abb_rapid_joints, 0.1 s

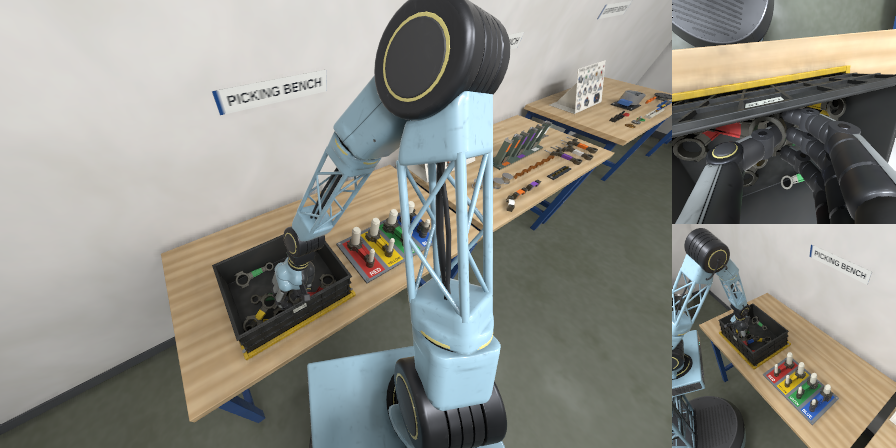R joints 0 28 34 138 1 14 -74, 418 286 905, -6 27 -96, -20 94 28, 1, tips 0 -13 176, 30 6 176, 0 12 178, -30 5 177. Torso joints 518. Base. Camera 20 191 1668, 67 -10 -74, -15 -99 0
MoveAbsJ [0.3,28.3,33.5,137.6,0.7,13.5,-73.5], vmax, fine, tool0;
g_MoveTo 1.1;
Set_thumb [0.0,-12.8,175.5];
Set_index [30.3,6.1,176.2];
Set_middle [0.0,11.6,177.9];
Set_ring [-30.3,5.3,177.1];
Set_torso [517.7];
Set_base [0.0,0.0,0.0];

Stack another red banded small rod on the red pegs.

MoveAbsJ [0.3,21.8,34.7,136.0,2.0,21.2,-72.0], vmax, fine, tool0;
g_MoveTo 0.0;
Set_thumb [0.0,10.7,163.1];
Set_index [30.3,-2.3,172.5];
Set_middle [0.0,-3.9,171.9];
Set_ring [-30.3,-5.4,172.2];
Set_torso [518.6];
Set_base [0.1,0.0,0.0];
